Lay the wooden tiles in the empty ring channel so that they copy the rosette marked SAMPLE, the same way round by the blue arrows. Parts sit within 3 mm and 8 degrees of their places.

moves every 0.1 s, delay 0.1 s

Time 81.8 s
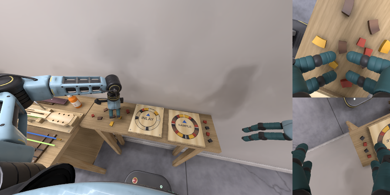C548 R603586274499600500418499557112t519434631i519566631m481566631r481434631e625555204 L446627332480598496479500598014t519515609i519485609m481485609r481515609e393551293

L438509491500518501500
L450512493500515501500
L464512495500511501500
L479508497500506501500
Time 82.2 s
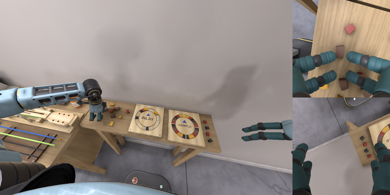C548 R603586274499600500418499557112t519434631i519566631m481566631r481434631e625555205 L427630329480598500500500600014t519515609i519485609m481485609r481515609e383553279

hold
hold
hold
hold
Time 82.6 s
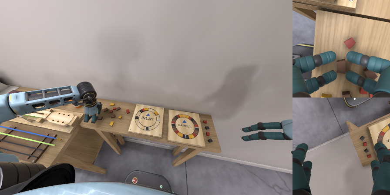C548 R603586274500600500418500557112t519434631i519566631m481566631r481434631e625555205 L423631329479598501504500600014t519515609i519485609m481485609r481515609e382554278

hold
hold
L501499499
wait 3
L499508500
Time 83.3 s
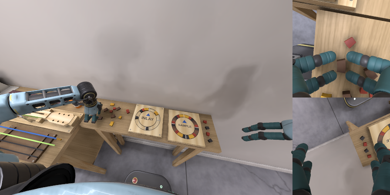C548 R603586274500600500418500557112t519434631i519566631m481566631r481434631e625555205 L423631329479598501504500600014t519515609i519485609m481485609r481515609e382554278

L499515500
L499517500
L500513500
L500507499
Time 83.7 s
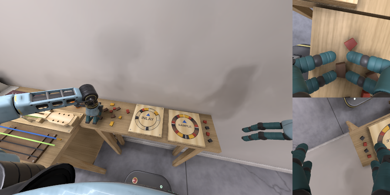C548 R603586274500600500418500557112t519434631i519566631m481566631r481434631e625555204 L423636329479598501504500600014t519515609i519485609m481485609r481515609e383555279

hold
hold
hold
Lt500495500i500505500m500505500r500495500
hold
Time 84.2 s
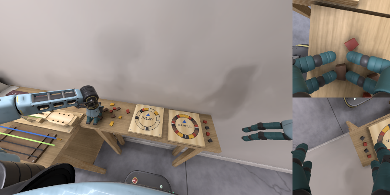C548 R603586274500600500418500557112t519434631i519566631m481566631r481434631e625555205 L423637329479598501504500600014t519515609i519485609m481485609r481515609e383555279

Lt500495500i500505500m500505500r500495500
L500500499500499500500t500495500i500505500m500499500r500501500
Lt500495500i500505500
Lt500495500i500505500
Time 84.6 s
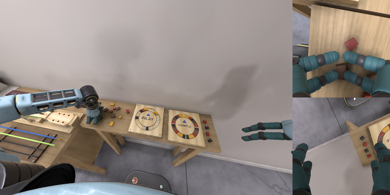C548 R603586274500600500418499557112t519434631i519566631m481566631r481434631e625555205 L423637329479598501503500600000t519507610i519492609m481487609r481512609e383555280

Lt500500499i500501499m500502499r500498499
L499498499t500500498i500501498m500504498r500497498
L500495499r500497499
L505486500500498500500t500498498i500502498m500504498r500496498
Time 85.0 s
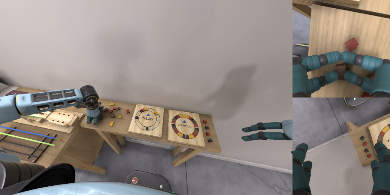C548 R603586274500600500418500557112t519434631i519566631m481566631r481434631e625555205 L423636329479598501503500600000t519507608i519493608m481488609r481512609e383555279

L513478500500494500500i500503497m500505497r500495497
Re501500500 L526474500500488500500t500499500i500501500m500503499r500497499e509490516
L538476500500482500500e517489526
L551484501500476500500e526489537
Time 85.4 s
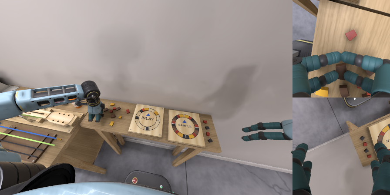C548 R603586274500600500418500557112t519434631i519566631m481566631r481434631e625555205 L431628329479598498491500600000t519506608i519493608m481488609r481512609e386552284

L561492501500471500500i500501499e536493544
L567497501500469500500r500497498e543496546
L570500501500468500500e547498543
L571500501500468499500
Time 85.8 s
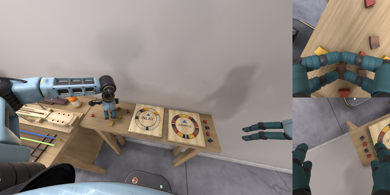C548 R603585274500600500418500557112t519434631i519566631m481566631r481434631e625554205 L455626330480598490452499588000t519506609i519493608m481488609r481512609e400549299

L571501501500468499500
L568502501500469499500
L563504501500471499500
L551508501501476498500
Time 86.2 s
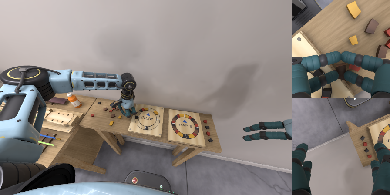C548 R603585274500600500418500557112t519434631i519566631m481566631r481434631e625555205 L476626330484597484427499568000t519506609i519493608m481488609r481512609e417551309

L538509500501482498500
L522508500
hold
hold
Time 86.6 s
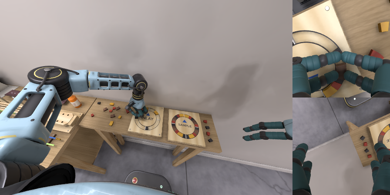C548 R603585274499600500418499557112t519434631i519566631m481566631r481434631e625555205 L486629330488598482417499556000t519506609i519493608m481488609r481512609e425553312

hold
hold
L499500499500499500500
hold
hold
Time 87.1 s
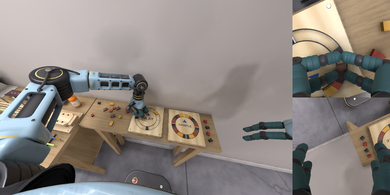C548 R603585274499600500418499557112t519434631i519566631m481566631r481434631e625555205 L487629330488598483417500555000t519506609i519493608m481488609r481512609e425553312

L498501500
L498502501
L498504501
L498505500
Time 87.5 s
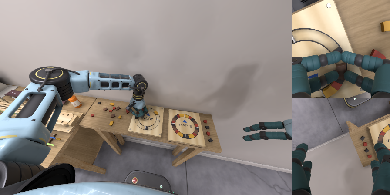C548 R603585274499600500418499557112t519434631i519566631m481566631r481434631e625555205 L486630331488598482416500555000t519506609i519493608m481488609r481512609e425554312

L499505499
L499504498
L501503498
hold
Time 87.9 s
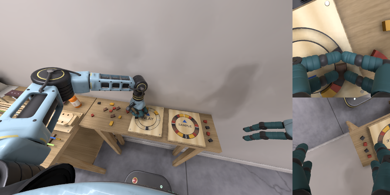C548 R603585274499600500418499557112t519434631i519566631m481566631r481434631e625555205 L486631331488598482416500555000t519506609i519493608m481488609r481512609e425554312

L498501500
L498501502500502500500
L499502502500505500500
L501501503500507500500
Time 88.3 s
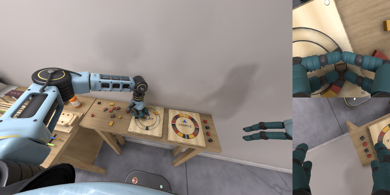C548 R603585274499600500418499557112t519434631i519566631m481566631r481434631e625555205 L486632331488598483417500556000t519506609i519493608m481488609r481512609e426555312

L501501504500508500500
L501501503500507500500
hold
hold
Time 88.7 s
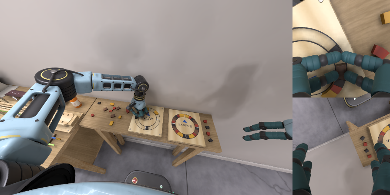C548 R603585274499600500418499557112t519434631i519566631m481566631r481434631e625555205 L487632333486598483422500563000t519506609i519493608m481488609r481512609e428555313

L499500500
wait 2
Lt500500499i500500499m500502498
L499499500t500505500i500496500m500498499r500501499
L499496500t500511501i500489501m500493500r500506500
L498492500500501500500t500514501i500486501m500490500r500510500
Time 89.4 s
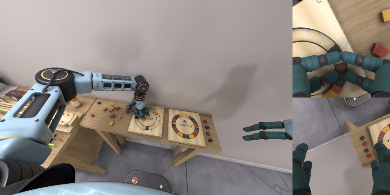C548 R603585274499600500418499557112t519434631i519566631m481566631r481434631e625555205 L487632333486598484423500563002t519509608i519491608m481487609r481512609e427555313

L493485498500503500500
L484480497500506500500t500506500
L470483497500511500500
L455491496500516500500
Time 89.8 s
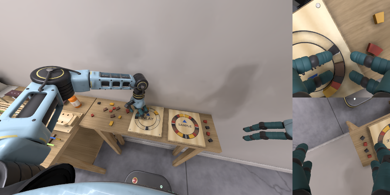C548 R603585274499600500418499557112t519434631i519566631m481566631r481434631e625555205 L484627332485598485426499567026t519521609i519479609m481478609r481522609e422552311

L440497495500522500500e453492480
L430500494499526500500e447494473
L427504494499527500500e447496468
L431508494499526501500e453501467
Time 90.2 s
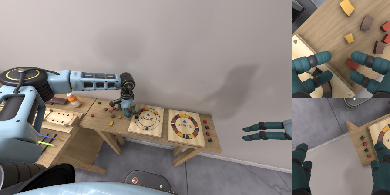C548 R603585274499600500418499557112t519434631i519566631m481566631r481434631e625555204 L464626331483598489446500584028t519522609i519478609m481478609r481522609e405550303

L444511495500522501500e465503472
L458512496500516501500e474503477
L475509497500509501500
hold
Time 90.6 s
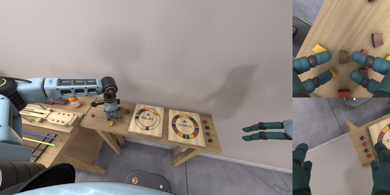C548 R603585274499600500418499557112t519434631i519566631m481566631r481434631e625555205 L445630330481598494468500595028t519522609i519478609m481478609r481522609e395551294

hold
hold
hold
L499508499t500495500i500505500m500505500r500495500
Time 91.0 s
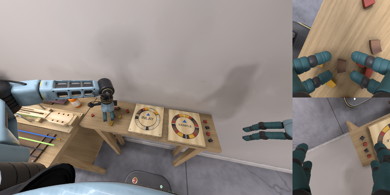C548 R603585274499600500418499557112t519434631i519566631m481566631r481434631e625555205 L443630330480598494469500595028t519522609i519478609m481478609r481522609e394551294

L499515500
L499517500t500495500i500505500m500505500r500495500
L500513500t500495500i500505500m500505500r500495500
Lt500495500i500505500m500505500r500495500
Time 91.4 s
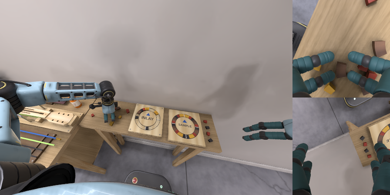C548 R603585274500600500418500557112t519434631i519566631m481566631r481434631e625555205 L443635330479598494469500595016t519516609i519483609m481483609r481517609e395553295

L500503499t500495500i500505500m500505500r500495500
Lt500495500i500505500m500505500r500495500
Lt500495500i500505500m500505500r500495500
Lt500495500i500505500m500499500r500501500
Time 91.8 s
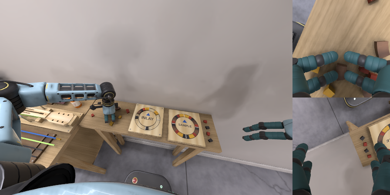C548 R603585274499600500418499557112t519434631i519566631m481566631r481434631e625555205 L444636330480598494469500595004t519510609i519489609m481488609r481513609e395553295

Lt500495500i500505500m500499500r500501500
Lt500496500i500505500
L499500499t500500499i500501499m500502499r500497499
L499498499t500500498i500501498m500503499r500496498
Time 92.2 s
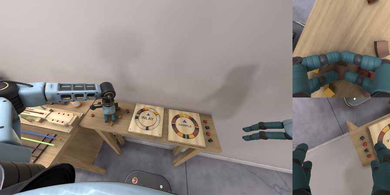C548 R603585274499600500418500557112t519434631i519566631m481566631r481434631e625555205 L443636330480598494469500595000t519506610i519493610m481487609r481513609e395553295

L500495499500501500500
L503486499500504500500m500503499
L507477498500510500500
L515474498500519500500
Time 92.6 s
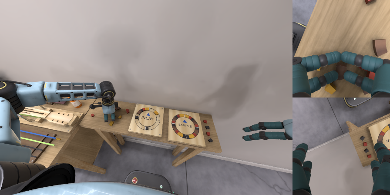C548 R603585274500600500418500557112t519434631i519566631m481566631r481434631e625555205 L445632330480598495474500597000t519506608i519493608m481488609r481512609e395552295

L523476497500528500500
L532484497500538500500e516490514
L539492497499545500500
L543498496499549500500
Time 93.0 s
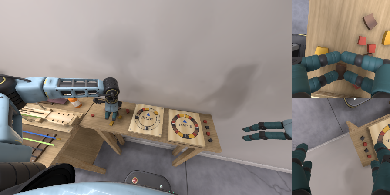C548 R603585274500600500418500557112t519434631i519566631m481566631r481434631e625555205 L454626330479598503515500599000t519506608i519493608m481488609r481512609e399549299

L546500495500550500500
L546500495500551499500
L547500494500550499500e526496516
L546503493500548499500e527497515
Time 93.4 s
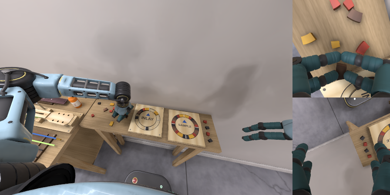C548 R603585274500600500418500557112t519434631i519566631m481566631r481434631e625555205 L471626328484598514569501573000t519506608i519493608m481488609r481512609e409548305

L543506493500544499500e528499514
L535508494500536499500
L526508495500527499500
L514505497500516499500
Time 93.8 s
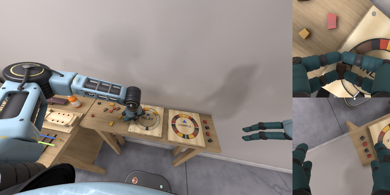C548 R603586274499600500418499557112t519434631i519566631m481566631r481434631e625555204 L484629327492598519594501534000t519506608i519493608m481488609r481512609e417548309

L506502498500508499500
hold
L499500499
hold
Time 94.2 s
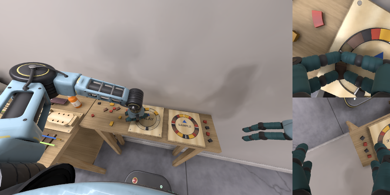C548 R603586274499600500418499557112t519434631i519566631m481566631r481434631e625555204 L486630326494598520596500527000t519506608i519493608m481488609r481512609e418549310

hold
hold
hold
L498500500
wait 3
L498501499500499500500
L498502499
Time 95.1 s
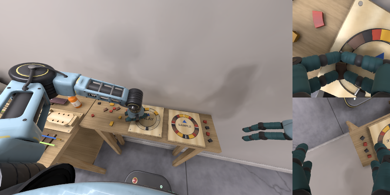C548 R603586274499600500418499557112t519434631i519566631m481566631r481434631e625555204 L486630326494598520596500528000t519506608i519493608m481488609r481512609e418549309

L498504499
L499505499
L499505499
L499505499
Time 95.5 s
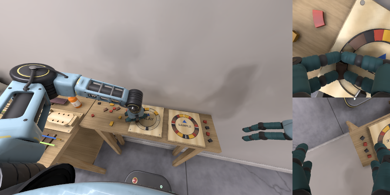C548 R603586274499600500418499557112t519434631i519566631m481566631r481434631e625555204 L485631326494598520596501528000t519506608i519493608m481488609r481512609e418550310

L500503499
L501502500
L499502500
L497502499500501500500
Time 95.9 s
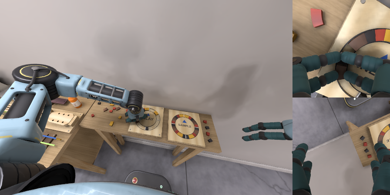C548 R603586274499600500418499557112t519434631i519566631m481566631r481434631e625555204 L486632327494598520596501528000t519506608i519493608m481488609r481512609e418550310

L498502500500503500500
L499501501500504500500
hold
hold
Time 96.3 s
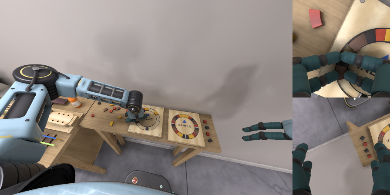C548 R603586274499600500418499557112t519434631i519566631m481566631r481434631e625555205 L486633327494598520597501525000t519506608i519493608m481488609r481512609e418550310

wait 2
L499499500t500503500i500497500m500500499r500500499
L499497500t500510501i500490501m500494500r500506500
L498493500t500512501i500486501m500491500r500509500
L494486501501501500500t500512500m500491500r500509500
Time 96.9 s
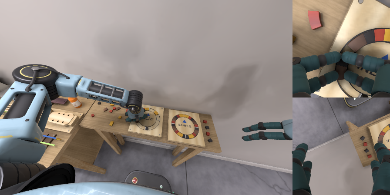C548 R603586274499600500418499557112t519434631i519566631m481566631r481434631e625555205 L486632327494598520597501525008t519512609i519488609m481486609r481515609e418550310

L488480504501502500500
L477483509500504500500t500504500
L466490515500505500500r500501500
L454496520500507500500
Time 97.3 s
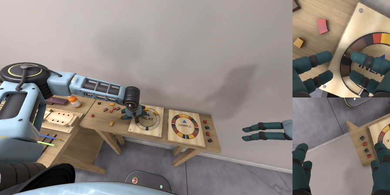C548 R603586274499600500418499557112t519434631i519566631m481566631r481434631e625555205 L481627329495598520598500522027t519522609i519479609m481478609r481522609e410547306

L446498524500509500500
L441499526500510500500
L440500526500510500500e465501469
L443504525500509500500
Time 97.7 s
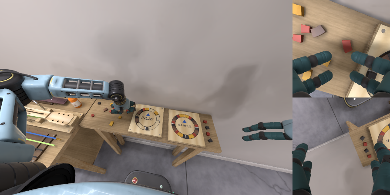C548 R603586274499600500418499557112t519434631i519566631m481566631r481434631e625555204 L463626338498598520599500511027t519522609i519478609m481478609r481522609e396548296

L448509522500508500500
L457512518500507501500
L467511514501505501500
L481508508
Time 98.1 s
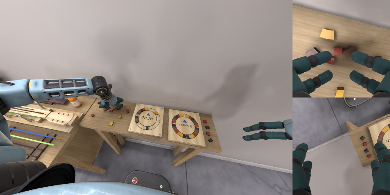C548 R603585274499600500418499557112t519434631i519566631m481566631r481434631e625555205 L445629346500598520600500501027t519522609i519478609m481478609r481522609e390549289

L491503503
hold
hold
hold
